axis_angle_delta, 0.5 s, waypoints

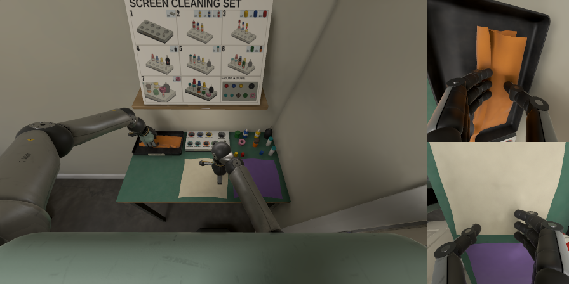R 445 -29 46, 0 0 -100, 100 -1 0, 60, tips 0 -40 145, 23 38 146, 0 38 147, -23 37 146. L 677 368 32, 30 -1 -95, 95 0 30, 20, tips 0 19 145, 23 -18 146, 0 -18 147, -23 -18 146. Base. Head 0 54. Camera 127 3 787, 58 0 -81, 0 -100 0

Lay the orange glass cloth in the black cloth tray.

right position: 0.1 0.0 0.0; rotation: 0.98 0.19 -0.09 0.1; thumb: 0.0 0.0 0.0; ring: 0.0 0.0 0.0
left position: 0.0 -0.2 0.0; gripper: 2.0; thumb: 0.0 0.0 0.0; index: 0.0 0.0 0.0; middle: 0.0 0.0 0.0; ring: 0.0 -0.1 0.0
base: 0.0 0.0 0.0
